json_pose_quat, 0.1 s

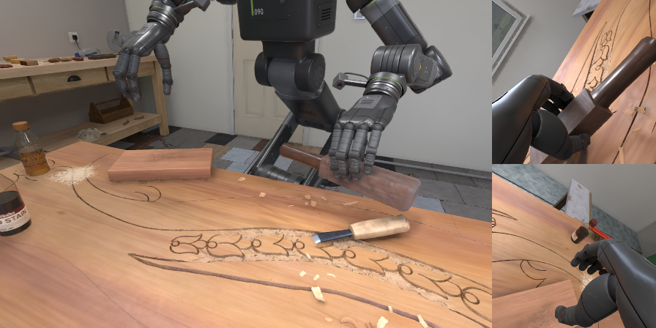R 546 28 230, 2 3 -100, 100 8 2, 65, tips 15 9 125, 21 88 126, 4 90 125, -12 91 122, -27 92 108. L 406 425 119, 22 14 -97, -97 15 -20, 37, tips 16 -21 124, 20 -73 125, 4 -73 125, -13 -73 121, -28 -68 109. Camera 846 568 339, -67 -60 -44, -66 75 0
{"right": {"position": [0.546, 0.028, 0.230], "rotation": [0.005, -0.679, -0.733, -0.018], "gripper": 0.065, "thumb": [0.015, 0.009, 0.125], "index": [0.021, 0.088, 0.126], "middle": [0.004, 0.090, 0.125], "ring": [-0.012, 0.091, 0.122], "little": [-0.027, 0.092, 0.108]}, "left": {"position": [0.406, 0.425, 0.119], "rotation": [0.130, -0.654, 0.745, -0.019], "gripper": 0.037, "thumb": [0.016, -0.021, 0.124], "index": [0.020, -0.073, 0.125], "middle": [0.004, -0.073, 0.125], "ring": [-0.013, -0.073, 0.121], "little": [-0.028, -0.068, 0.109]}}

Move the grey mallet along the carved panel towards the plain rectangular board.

{"right": {"position": [0.546, 0.022, 0.230], "rotation": [0.022, -0.638, -0.768, -0.048], "gripper": 0.073, "thumb": [0.015, 0.003, 0.124], "index": [0.021, 0.091, 0.125], "middle": [0.004, 0.091, 0.125], "little": [-0.027, 0.093, 0.108]}, "left": {"position": [0.437, 0.381, 0.122], "rotation": [0.134, -0.689, 0.712, -0.013], "gripper": 0.023, "thumb": [0.016, -0.060, 0.109], "index": [0.020, -0.050, 0.119], "middle": [0.005, -0.061, 0.122], "ring": [-0.012, -0.067, 0.120], "little": [-0.027, -0.068, 0.109]}}
